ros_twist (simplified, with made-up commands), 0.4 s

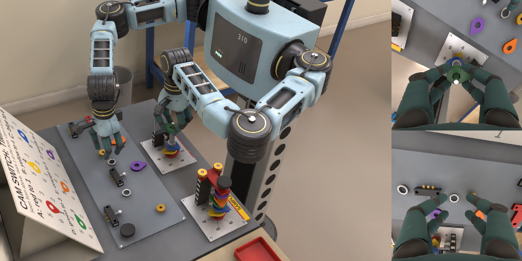R 496 -79 70, -1 -1 -100, 2 -100 1, 32, tips 19 -24 131, 19 24 131, -19 24 132, -19 -24 131. L 318 -4 131, 0 0 -100, 40 -92 0, 19, tips 19 17 130, 19 -18 130, -19 -18 131, -19 18 131. Camera 853 699 887, -50 -56 -65, -79 60 9

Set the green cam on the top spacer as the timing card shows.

right_twist: {linear: {x: 0.005, y: 0.008, z: -0.018}, angular: {x: 0.01, y: 0.01, z: -0.13}}
right_gripper: {position: 0.032}
right_thumb: {thumb_x: 0.000, thumb_y: 0.000, thumb_z: 0.000}
right_index: {index_x: 0.000, index_y: 0.000, index_z: 0.000}
right_middle: {middle_x: 0.000, middle_y: 0.000, middle_z: 0.000}
right_ring: {ring_x: 0.000, ring_y: 0.000, ring_z: 0.000}
left_twist: {linear: {x: -0.002, y: 0.001, z: -0.006}, angular: {x: 0.00, y: 0.00, z: 0.00}}
left_gripper: {position: 0.004}
left_thumb: {thumb_x: 0.000, thumb_y: 0.000, thumb_z: 0.000}
left_index: {index_x: 0.001, index_y: -0.003, index_z: 0.002}
left_middle: {middle_x: 0.003, middle_y: 0.000, middle_z: -0.001}
left_ring: {ring_x: 0.000, ring_y: 0.000, ring_z: 0.000}
